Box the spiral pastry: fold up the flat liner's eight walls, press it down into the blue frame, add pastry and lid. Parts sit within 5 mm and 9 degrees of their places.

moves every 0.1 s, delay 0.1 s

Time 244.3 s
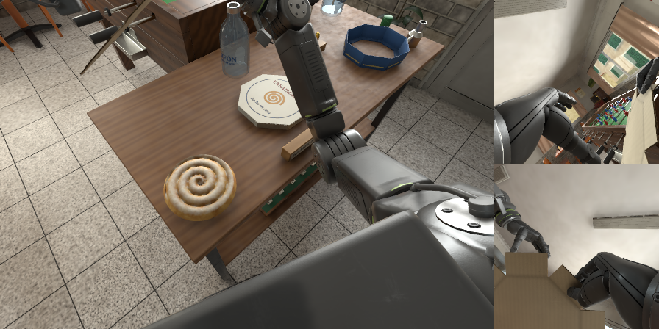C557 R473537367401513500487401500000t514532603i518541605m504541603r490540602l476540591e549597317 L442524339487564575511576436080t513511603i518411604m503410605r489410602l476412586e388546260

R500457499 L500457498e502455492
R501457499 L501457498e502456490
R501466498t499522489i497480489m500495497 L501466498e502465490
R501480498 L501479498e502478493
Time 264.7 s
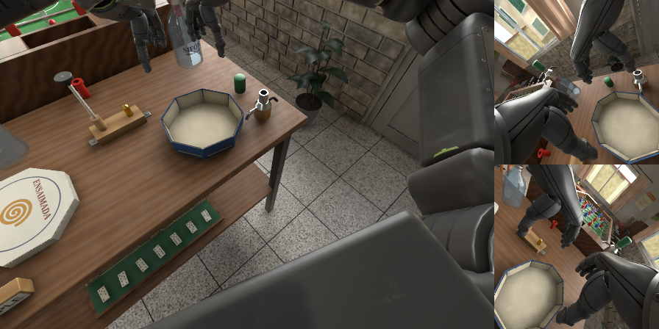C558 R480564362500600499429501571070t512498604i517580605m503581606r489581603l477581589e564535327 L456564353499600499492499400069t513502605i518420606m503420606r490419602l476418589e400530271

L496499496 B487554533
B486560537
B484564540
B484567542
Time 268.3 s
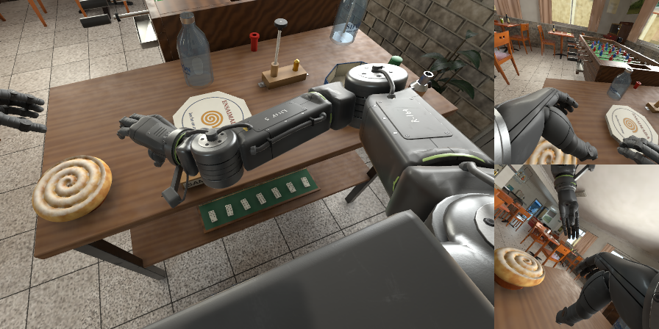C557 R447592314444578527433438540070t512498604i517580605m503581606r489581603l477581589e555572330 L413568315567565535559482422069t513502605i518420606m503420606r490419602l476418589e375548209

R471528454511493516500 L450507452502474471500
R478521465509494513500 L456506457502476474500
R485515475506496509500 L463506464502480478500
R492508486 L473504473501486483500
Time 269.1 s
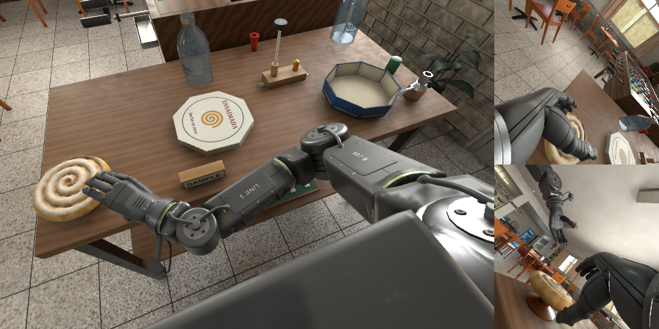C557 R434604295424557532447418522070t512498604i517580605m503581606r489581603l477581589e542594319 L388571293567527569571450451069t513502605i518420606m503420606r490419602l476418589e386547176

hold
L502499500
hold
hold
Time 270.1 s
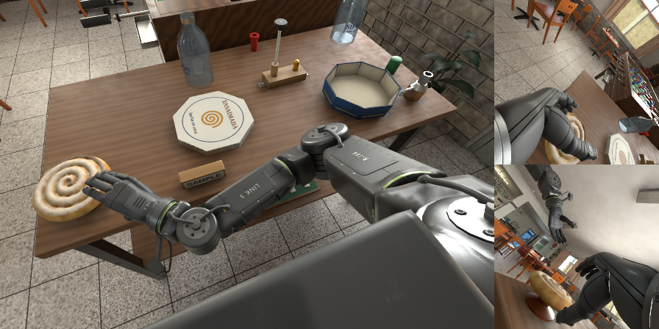C557 R434604295424557532447418522070t512498604i517580605m503581606r489581603l477581589e542594319 L388571292567527569571449451069t513502605i518420606m503420606r490419602l476418589e386546176

hold
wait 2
R495505502t500501500i500499500m500499499r500499500l500499500
R487512506
R476521510m500499500e482504494
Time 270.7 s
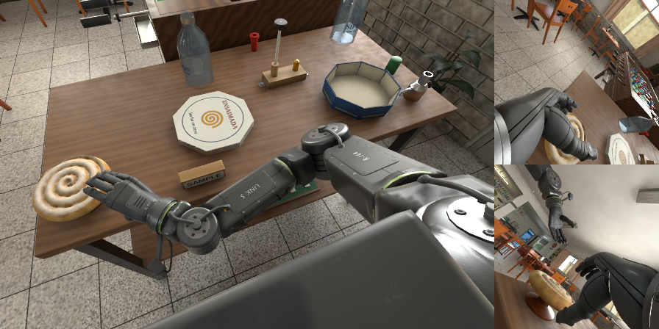C557 R434604295424557532447418522069t512499604i517580605m503580605r489581603l477581590e543594319 L388571292567527569571450451069t513502605i518420606m503420606r490419602l476418589e386546176

R468527513e476505492 Le499504501
R467524514
R470518513
R476509510
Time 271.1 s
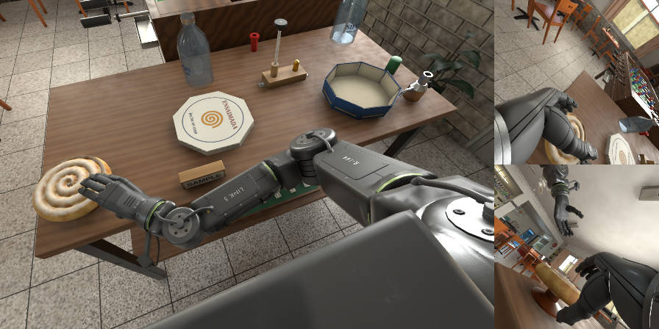C557 R423613300424557532447418522068t513499604i517580605m503579605r489580603l477578591e534596315 L388571292567527569571450451069t513502605i518420606m503420606r490419602l476418589e387548176

R480504508
R485501506
R489500505
R494499502
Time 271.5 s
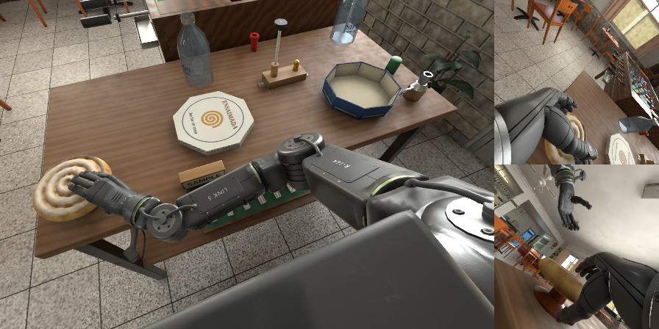C557 R416615303424557532447418522068t513499604i517580605m503579605r489580603l477577591e530597314 L388571292567527569571450451069t513502605i518420606m503420606r490419602l476418589e386548176

hold
hold
hold
Rt500506500i500495500m500495500r500496500l500495501
hold
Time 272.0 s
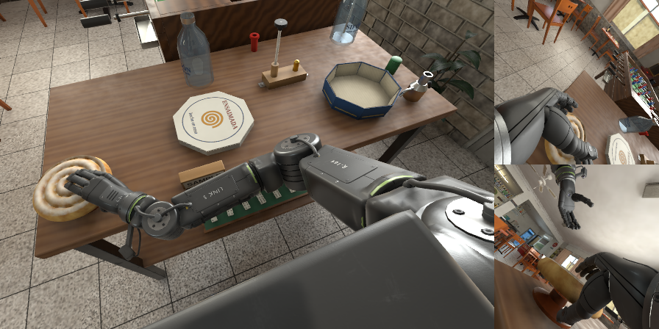C557 R414615303424557532447418522067t513500604i517579605m503579605r489580603l477577591e529596314 L388571292567527569571450451069t513502605i518420606m503420606r490419602l476418589e386548176

Rt500505500i501495500m500495500r500496500l499495500
Rt500505500i501495500m500495500r500496500
Rt500505500i500495500m500495500r500496500
Rt500505500i500495500m500495500r500496500l500497500
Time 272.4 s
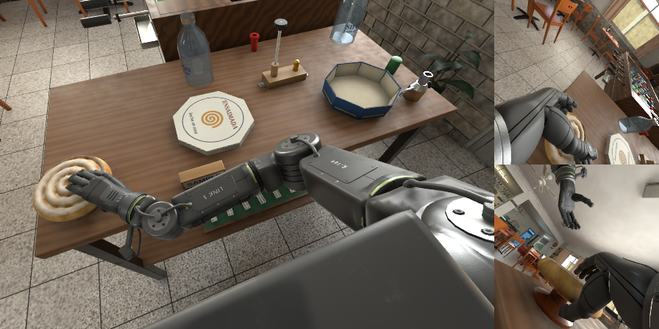C557 R414615303424557532447418522055t513506604i518573605m503573605r489575603l477570592e529596314 L388571292567527569571450451069t513502605i518420606m503420606r490419602l476418589e387548176

Rt500505500i500499500m500500499r500496500l500495500
Rt500505500m500501500r500495500l500495500
R501500500t500504500i500501500r500495500l500496500
Rt500504500r500495500l500495500
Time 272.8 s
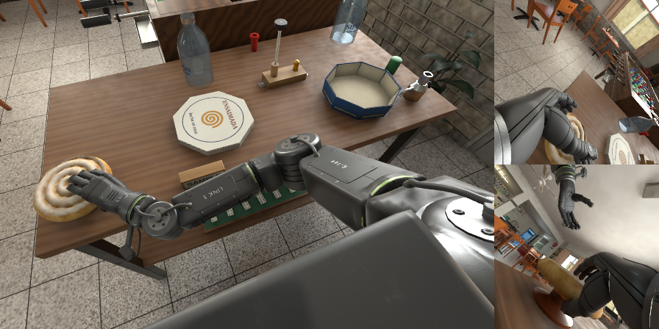C557 R414615303424557532447418522047t513512604i518571605m503572605r489570603l477565592e529596314 L388571292567527569571450451069t513502605i518420606m503420606r490419602l476418589e386548176

Rt500501500i500498500m500499500r500499500l500503500
Rt500505500i500496500m500498500r500499499
Rt500509499i500494500m500497500r500498499
Rt501511498i500494500m500497499
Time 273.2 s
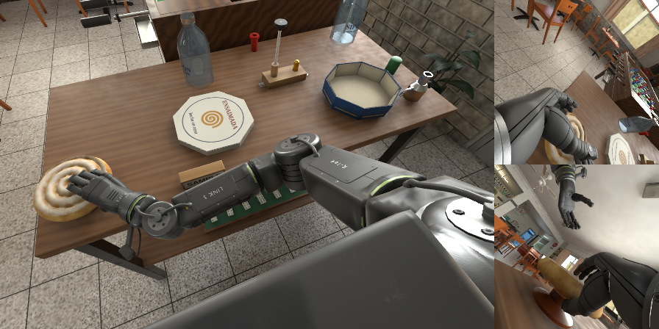C557 R414615303424557532447418522045t513514605i518571605m503572605r489568602l477566592e529596314 L388571292567527569571450451069t513502605i518420606m503420606r490419602l476418589e386548176

R501498499500500501500t501511498i500492500m500495499
R501496499r500498500l500499500
R501492499501500503500t500508499i499491500m500495500r500497500l500498500
R502488500502500504500t500508499i499492499e500497502
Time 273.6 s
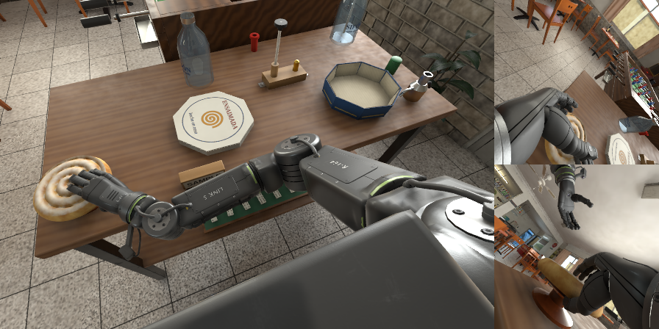C557 R414614303424557532448418522038t513518604i518569606m503569605r489567602l477567592e529597314 L388571292567527569571450451069t513502605i518420606m503420606r490419602l476418589e386548176

R502484500503500507500t500509499i500492499m500496500l500498500e500497502
R502481500504500508500t500509498m500496499r500499500l500498500
R501477499504500511500t500509498i500494499r500499500l500497500
R502473499506500513500i500493499m500497499l500497500
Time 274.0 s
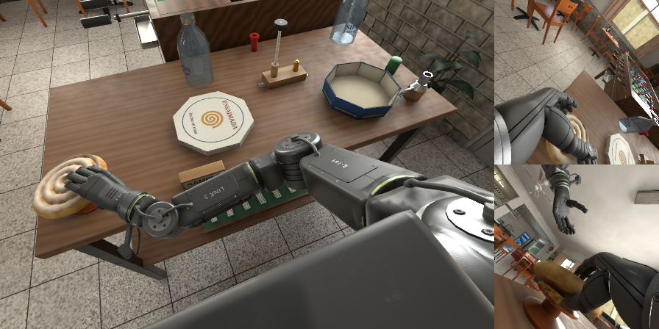C557 R414609303420550533454413519029t513523603i518564605m503565605r489564602l476564592e529596314 L388571292567527569571450451069t513502605i518420606m503420606r490419602l476418589e387548176

R503469498507500516500r500499500
R504465498508500518500m500498500r500499500l500498500e498500500
R505460498508500519500t501507499r500499500e497498502
R507456497507499519500m500498501r500499500e497495504
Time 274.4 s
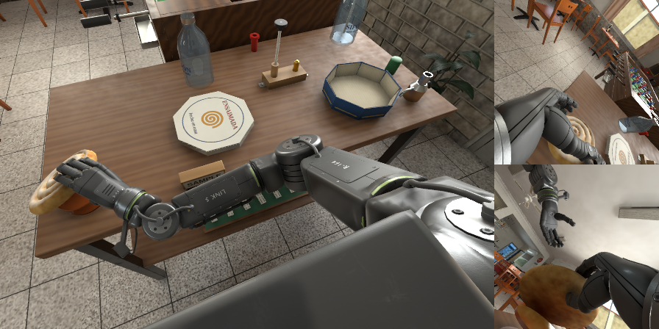C557 R415600303413534536468406513025t513524603i518561605m503562604r489563602l476561592e529597314 L388571292567527569571450451069t513502605i518420606m503420606r490419602l476418589e387548176

R507459497506499516500i499495499m500498500l501499500e498495503
R507467497505500513500t501508498i499494499m500497499l501498500e498495503
R505478498504500508500m500497499r500499500
R503488499i500494499
